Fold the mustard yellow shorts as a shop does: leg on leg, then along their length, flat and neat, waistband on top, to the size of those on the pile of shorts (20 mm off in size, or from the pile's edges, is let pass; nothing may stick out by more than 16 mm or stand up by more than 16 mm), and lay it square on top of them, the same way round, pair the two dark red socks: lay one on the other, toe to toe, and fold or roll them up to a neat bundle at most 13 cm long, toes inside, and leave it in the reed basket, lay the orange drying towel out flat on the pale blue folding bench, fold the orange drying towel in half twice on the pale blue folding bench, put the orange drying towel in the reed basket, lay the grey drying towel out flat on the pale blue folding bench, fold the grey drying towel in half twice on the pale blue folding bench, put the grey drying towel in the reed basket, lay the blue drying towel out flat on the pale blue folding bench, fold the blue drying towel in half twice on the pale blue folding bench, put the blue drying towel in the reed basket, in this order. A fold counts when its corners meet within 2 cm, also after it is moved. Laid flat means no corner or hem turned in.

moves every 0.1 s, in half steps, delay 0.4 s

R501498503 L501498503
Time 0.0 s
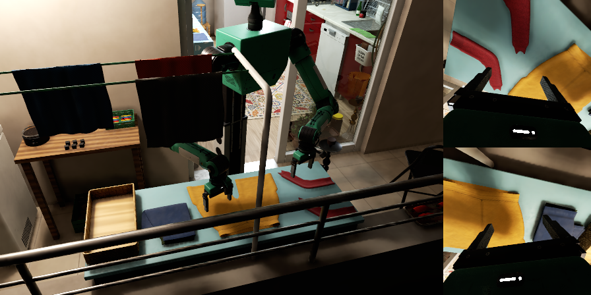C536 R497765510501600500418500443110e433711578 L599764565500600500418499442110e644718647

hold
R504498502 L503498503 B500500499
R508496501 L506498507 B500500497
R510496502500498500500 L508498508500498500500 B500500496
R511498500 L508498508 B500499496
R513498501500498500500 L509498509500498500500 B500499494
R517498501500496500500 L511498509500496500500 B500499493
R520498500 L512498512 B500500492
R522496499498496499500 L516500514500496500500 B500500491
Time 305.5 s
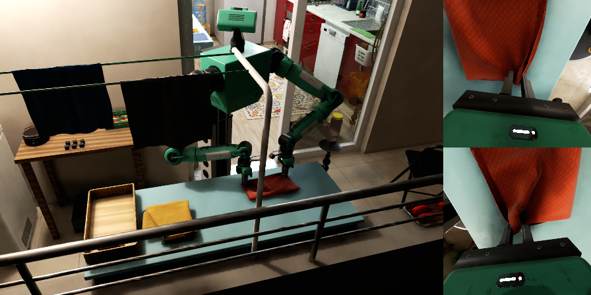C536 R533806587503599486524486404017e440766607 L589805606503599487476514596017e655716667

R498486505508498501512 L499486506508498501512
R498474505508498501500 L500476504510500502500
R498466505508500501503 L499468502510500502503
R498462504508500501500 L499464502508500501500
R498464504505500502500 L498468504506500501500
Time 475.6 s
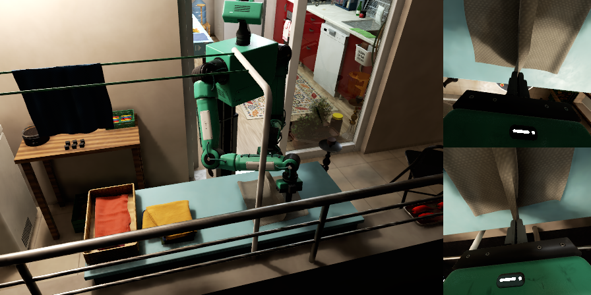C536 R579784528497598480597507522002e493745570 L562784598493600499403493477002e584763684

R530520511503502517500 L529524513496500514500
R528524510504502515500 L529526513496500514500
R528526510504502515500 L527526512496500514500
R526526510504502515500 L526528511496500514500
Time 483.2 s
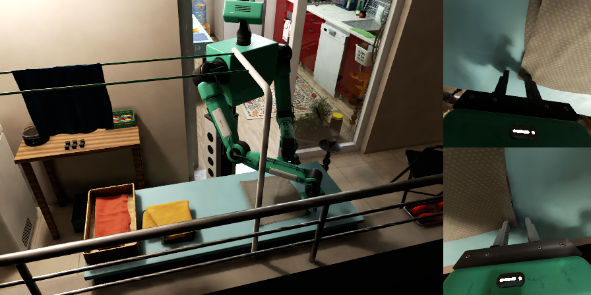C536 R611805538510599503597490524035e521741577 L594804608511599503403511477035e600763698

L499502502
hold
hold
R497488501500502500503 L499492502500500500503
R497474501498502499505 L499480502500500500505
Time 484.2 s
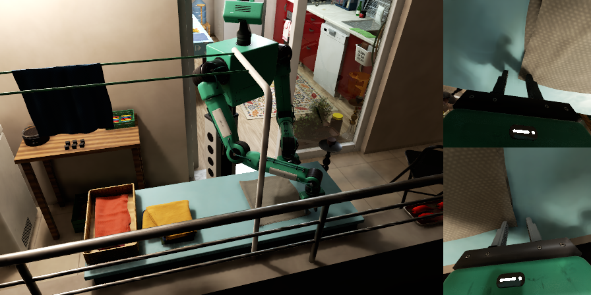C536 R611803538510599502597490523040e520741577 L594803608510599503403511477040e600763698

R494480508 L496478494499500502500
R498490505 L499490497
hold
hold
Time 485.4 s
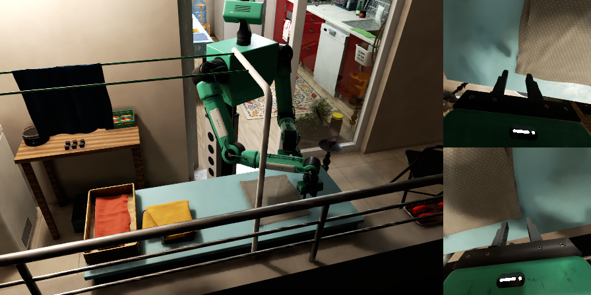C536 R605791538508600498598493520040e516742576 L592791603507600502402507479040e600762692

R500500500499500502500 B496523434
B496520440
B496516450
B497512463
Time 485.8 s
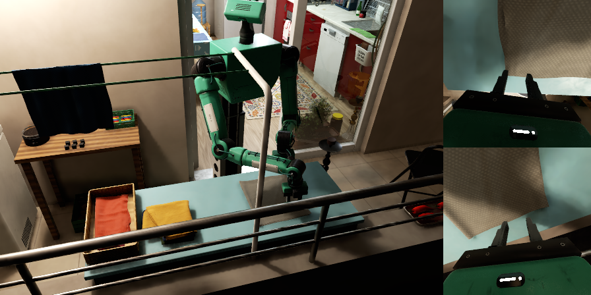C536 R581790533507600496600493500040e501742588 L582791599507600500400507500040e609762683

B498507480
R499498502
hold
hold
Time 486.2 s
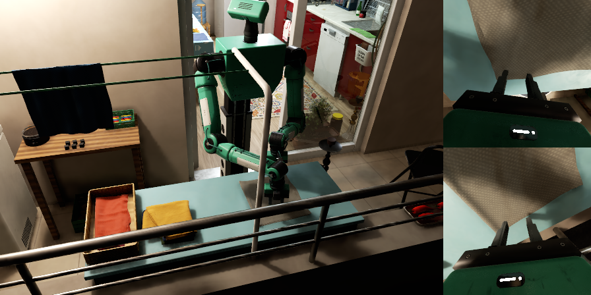C536 R563790530506600495599493484040e492742598 L574791596507600499401507515040e613762675

hold
hold
R496498509500508500500 L506500496500508500500
R491500516500518500500 L511500490500518500500
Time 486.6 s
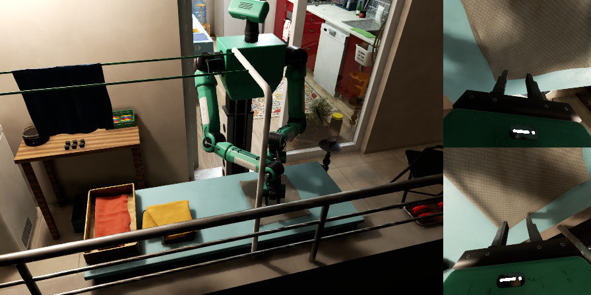C536 R562791530506600495598493483040e491742599 L573791596507600499402507516040e613762674

R484502521502526501500 L516502483502526501500
R482504527502530501500 L519502478501530503500
R481504529502532501500 L522502475501532503500
R480504530502534501500 L522504475501534503500
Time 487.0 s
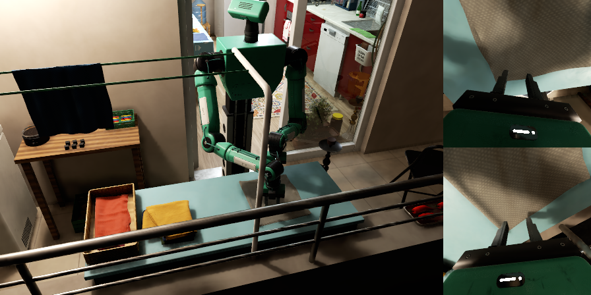C536 R561790531506600495598493479040e491742599 L574791595507600499402507521040e614762674

R480502526502534501500 L521504477501534503500
R479504528502534501500 L521502477502534501500
R481504529502534501500 L521502477502534501500
R481502529502534501500 L521504477501534503500
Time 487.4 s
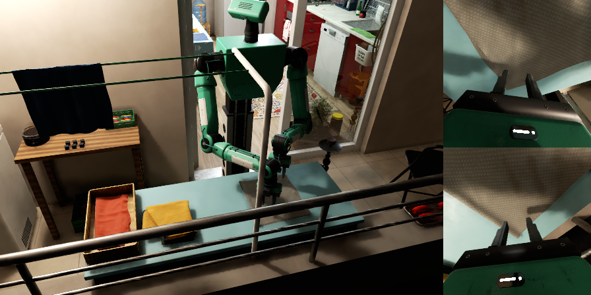C536 R557792538504600495589494454040e488747606 L579792589505600499411505546040e622759668

R481502529504534502500 L521504477501534503500
R482504527502534501500 L521502477501534503500
R481504529502534501500 L521502477501534503500
R479502528502534501500e504516535 L521504477502534501500
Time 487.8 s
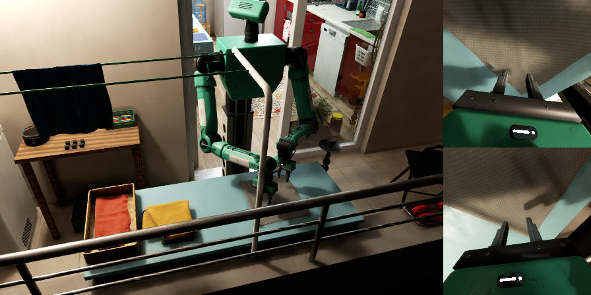C536 R553793543502600496576496435040e487751611 L583793584504600499424504565040e628757664

R481502529502532501500 L521504477502534501500
R481504529503534499500 L521502477499534502500
R480504526502534501500 L521502477499534502500
R482502527502532501500 L521502477501532503500
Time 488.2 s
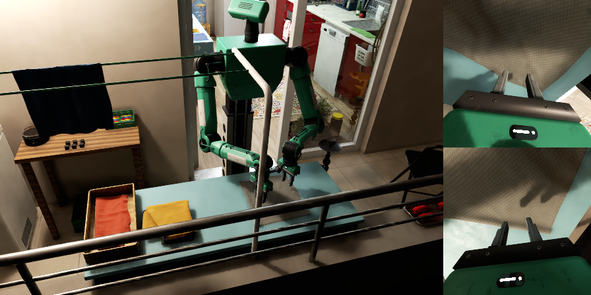C536 R548794548501600497556497417040e486754618 L588794579502600499444502583040e634753659

R487500520502524501500 L514500482501524503500
R490502513502516501500 L509500491500516500500
R495500506
hold
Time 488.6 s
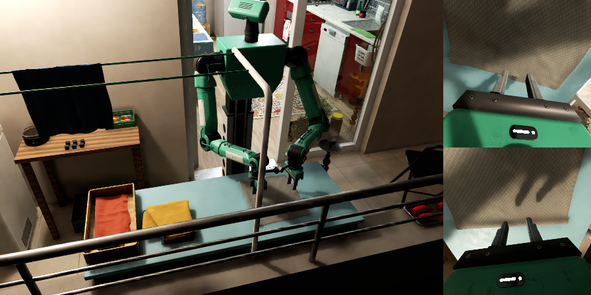C536 R544795554500600499533499406040e487758626 L592795573501600499467501594040e639749654

hold
R499514508 L499516497
R499532513 L498532495502500501500
R498540510 L497540497
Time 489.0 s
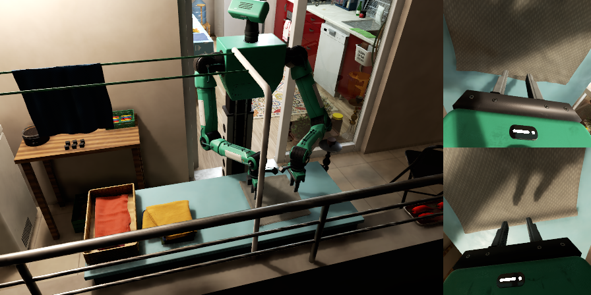C536 R543795557500600500523500403040e487759629 L594795571500600500477500597040e641747651

R498536504 L498536499
R499522502 L498522504
R499506502
hold
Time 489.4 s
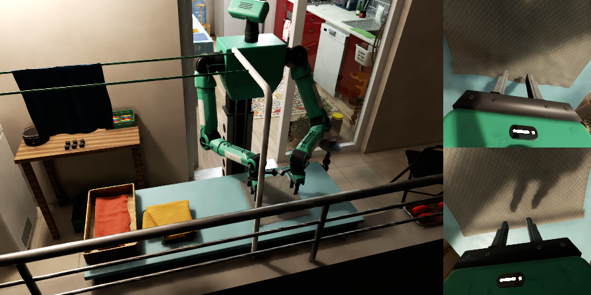C536 R543801558500600500523500403040e486760631 L594801570500600501477499597040e640747651

L499498502
hold
hold
hold
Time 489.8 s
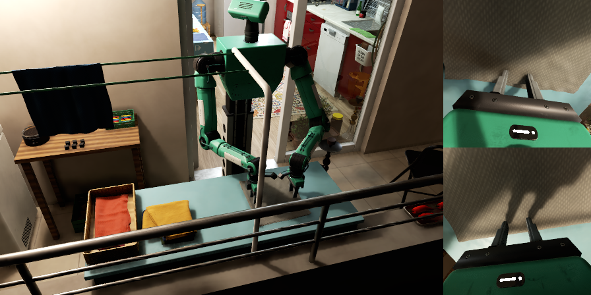C536 R542804558500600500523500403040e486760632 L594804570500600501477499597040e639748651

R497498501
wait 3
R499500502 L500500500
R499502502 L499502502
R499502502 L499504502
R499502502 L499504502
R499504502 L499504502
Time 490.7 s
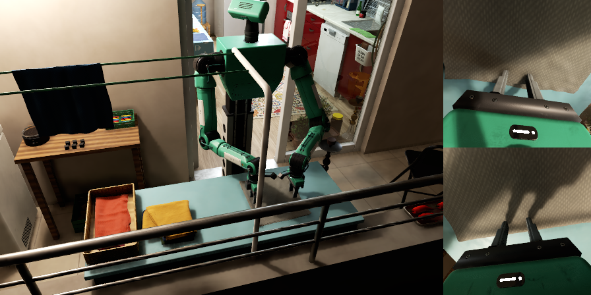C536 R542804558500600500523500403040e485760632 L594804570500600501477499597040e639748651

R500504500 L499504502
R500504500
R500502500 L499504502
R499502502
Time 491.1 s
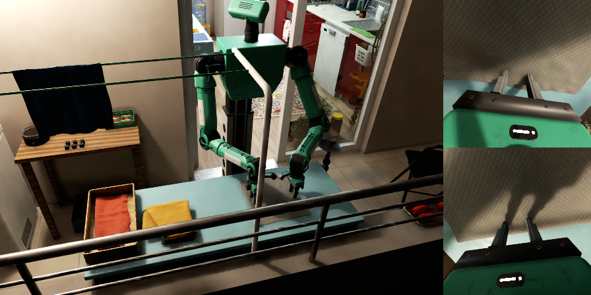C536 R542805558500600500523500403040e485760632 L594805570500600501477499597040e639748652

hold
hold
hold
R500500500
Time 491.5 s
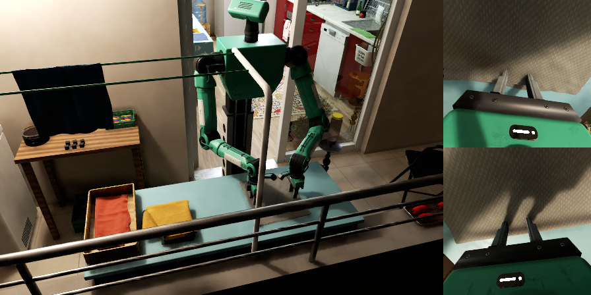C536 R542806558500600500523500403040e486760632 L594805570500600500477500597039e639748652

R500502500
R499504502500500500490 L499504502500500500491
R499504502500500500490
hold
R499504502500500500503
R499504502500500500495 L498504504500500500494
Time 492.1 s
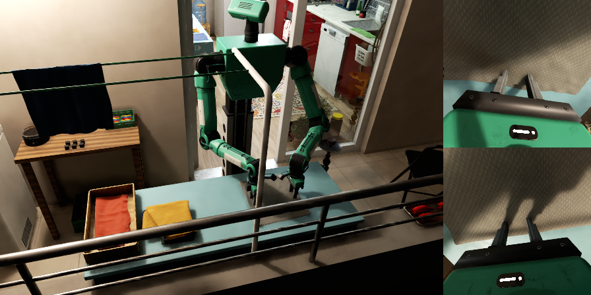C536 R542807558500600500523500403040e486760632 L594805570500600500477500597039e639748652

hold
hold
hold
R497504501500500500492 L499504502502500501492
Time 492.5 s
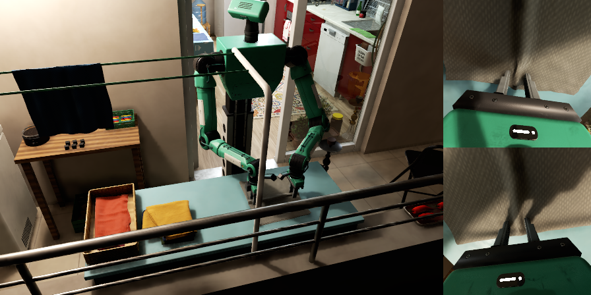C536 R542807558500600500523500403033e486760632 L594805570500600500477500597031e639748652

hold
hold
hold
R499504502500500500492 L499504502500500500493
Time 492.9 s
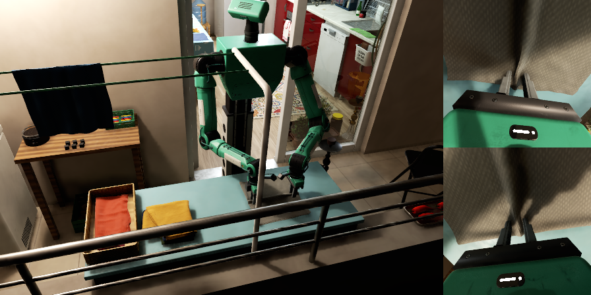C536 R542807558500600500523500403025e486760632 L594805570500600500477500597025e639748652

hold
L500504504
hold
R497504503500500500495 L500504504501500498495
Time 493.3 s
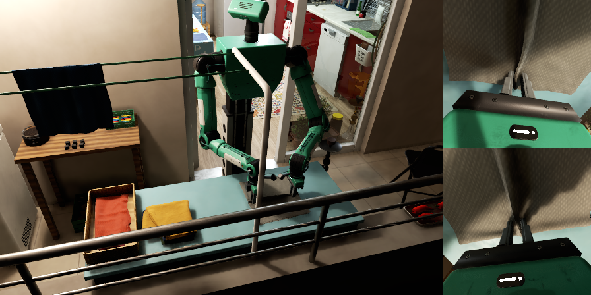C536 R542807558500600500523500403011e486760632 L594805570499600500477500597011e639748651

R497504503500500500495 L500504504501500498495
hold
hold
hold
hold
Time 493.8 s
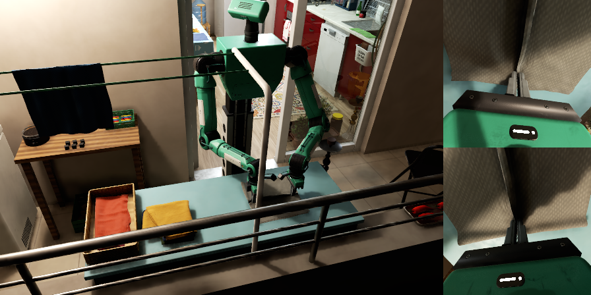C536 R542807558500600500523500403003e485760632 L594805570500600500477500597004e639748652

R498506504
hold
R497504503
L501506503
hold
L501504503
hold
hold
R498506504
hold
R497504503
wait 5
R498506504
hold
hold
R497504503
hold
hold
hold
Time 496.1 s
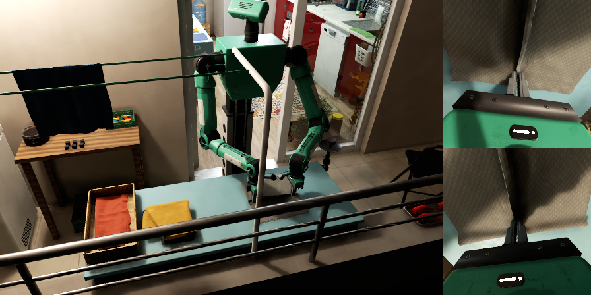C536 R543807558500600500523499403003e485760632 L594805570500600500477500597004e639748651

hold
R498506504
hold
hold
R497504503
hold
hold
hold
hold
R498506504
hold
hold
R497504503
hold
hold
hold
hold
R497506503
hold
hold
R497504503
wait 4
R498498504 L501498503
R498488504 L501490503
R497476501 L499478502
R497468501 L499468502
R499466502 L499464502496500498500
R499464502496500500500 L500464500494500499500
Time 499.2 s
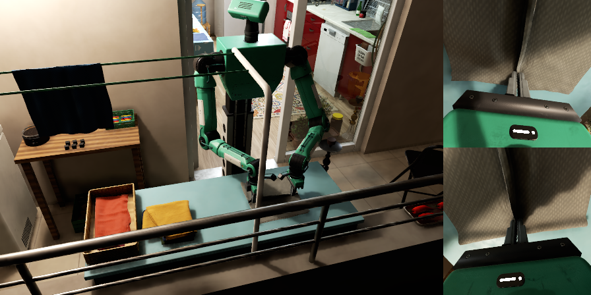C536 R542807558500600500523500403003e485760632 L594805570500600500477500597003e639748651

R499464502494500499500 L502466501
R497466501 L501466503496500498500
R498466499496500498500 L500466500495500498500
R498466499496500500500 L500466500
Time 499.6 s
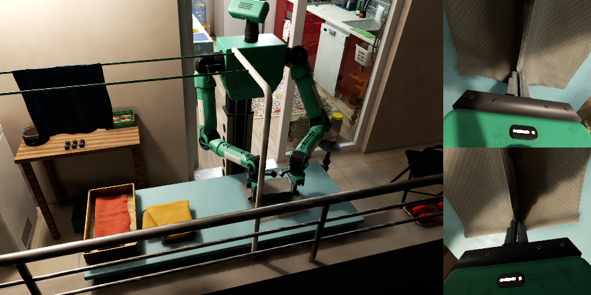C536 R542801558500600500523500403003e485760631 L594800570500600499477501597003e640747651

R499466502494500499500 L499466502496500498500
R499466502495500498500 L499464502494500499500
R499466502493500497500 L500464500492500499500
R500464500490500498500 L500466500491500496500
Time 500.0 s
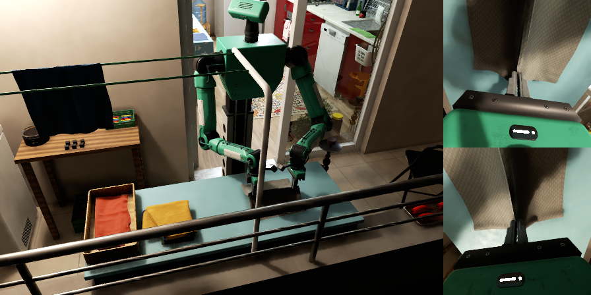C536 R542793558501600496523496403003e484760631 L594792570501600495477505597003e642746651

R498464499490500498500 L500466500491500496500
R498466499490500498500e504500502 L500466500490500498500
R500466500490500498500 L501464498490500498500
R500466500490500498500 L501464498490500498500
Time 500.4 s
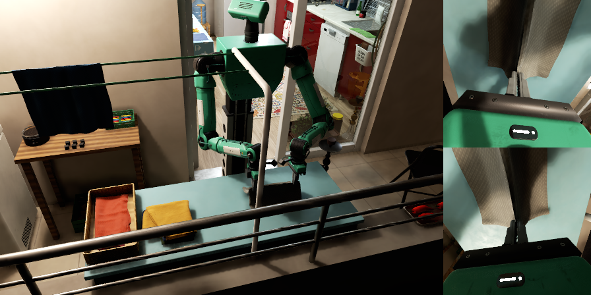C536 R542786558502600491523491403003e484760630 L594785569502600491477509597003e644745651

R501466498492500499500 L501464498490500498500
R501466498492500499500 L500468500493500497500
R500474500494500499500 L500476500495500498500
R497484501496500498500 L500484500
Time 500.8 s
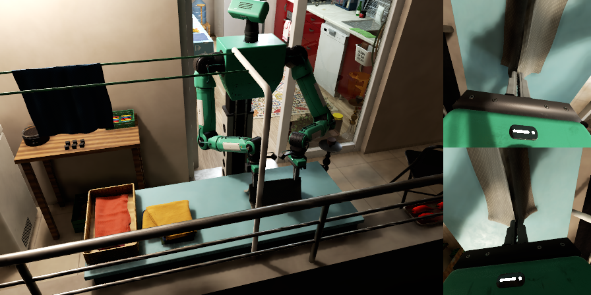C536 R542778557504599484523483404003e483760631 L594777569504599484477517596003e646744651

L500492500498500499500
L499496502
hold
R499498502
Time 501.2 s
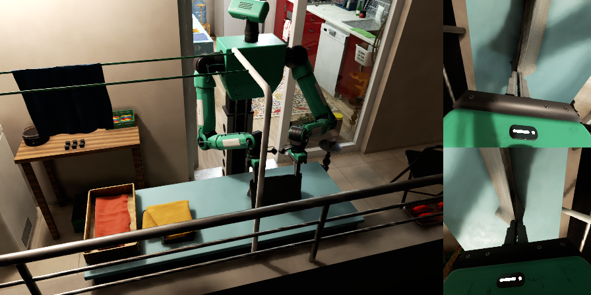C536 R542772556505597478523478405003e483759630 L595771568505597478477523595003e648743651

hold
hold
hold
hold
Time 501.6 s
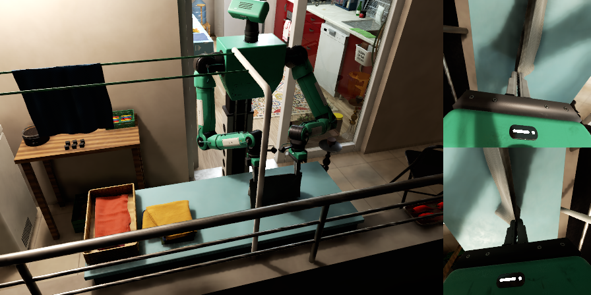C536 R542771556505597477522477405003e483759630 L595770568506597477477524594003e648743651

hold
hold
hold
hold
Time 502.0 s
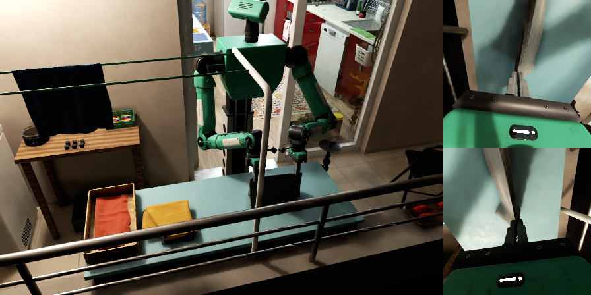C536 R542771556505597477522477405003e483759630 L595770568506597477477524595003e648743651

hold
hold
hold
hold
